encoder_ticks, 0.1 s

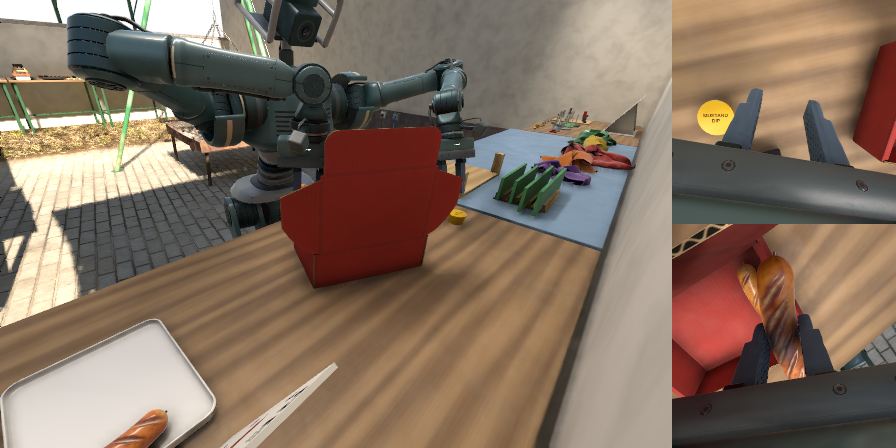R joints 120 43 -111 112 -70 85 -84, 405 -172 158, -2 -3 -100, -52 -85 3, 27. L joints 119 54 -118 116 -92 64 -134, 477 209 128, 35 -10 -93, -28 -96 0, 40. Torso joints 329. Base. Camera 874 -466 398, -70 55 -46, 60 80 3
3412,2535,788,3323,1256,3010,1087,27,3405,2658,703,3373,999,2773,525,40,329,0,0,2048

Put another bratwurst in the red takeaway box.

3351,2433,801,3273,1232,2953,1025,24,3406,2659,704,3373,1000,2773,525,40,329,0,0,2048
